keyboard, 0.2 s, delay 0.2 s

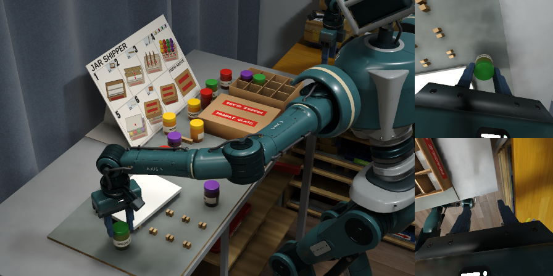R 416 995 1889, 0 100 0, 51 0 86, 60. L -216 1051 1108, -1 100 1, -87 0 -50, 41. Base. Camera 1120, 0 58 82, 100 0 0

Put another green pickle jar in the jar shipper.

L> d6 r35 w10 e1 x4
